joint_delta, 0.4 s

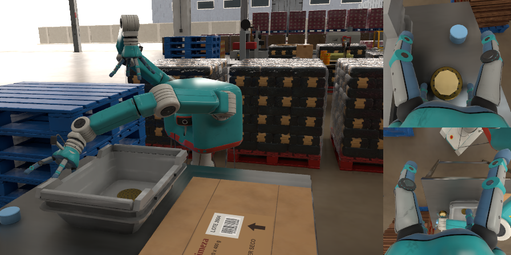R joints 128 20 -58 61 118 -116 -9, 353 43 1273, 0 0 -100, 0 100 0, 126, tips 0 -73 123, 93 0 111, 0 72 123, -94 0 110. L joints 102 37 -121 49 -106 51 42, 754 375 1004, 64 48 -60, 77 -30 57, 126, tips 0 78 121, 78 0 120, 0 -77 121, -78 0 120. Torso joints 414. Camera 833 1444 1446, -46 -85 -27, -88 48 -2

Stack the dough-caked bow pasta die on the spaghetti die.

R500499499498499500498500t500500500i503500497r498500498 L490500493506491491518499t500500500i500500500m500500500r500500500
